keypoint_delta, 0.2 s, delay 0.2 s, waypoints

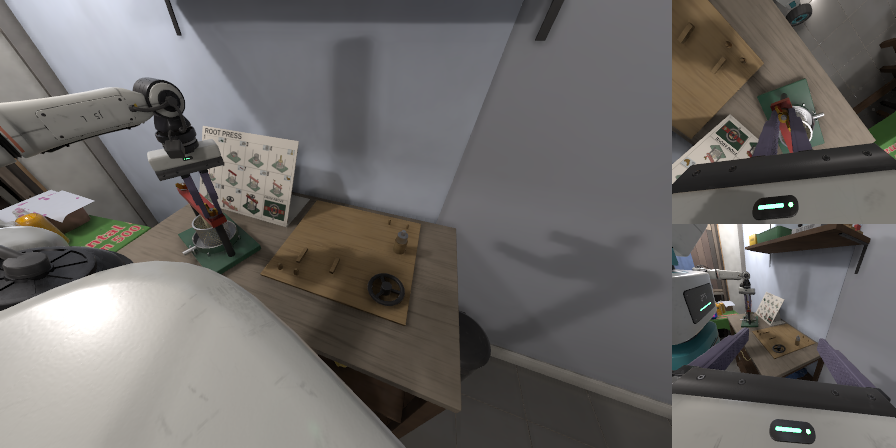R 424 141 -62, -55 19 81, 83 6 55, 128. L -322 356 459, 0 100 0, -82 0 -58, 18. Base. Head 43 41. Camera 552, 0 66 75, 100 0 0

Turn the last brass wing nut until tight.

R501500499 L500500500512499524489499476 B500500500 E495499
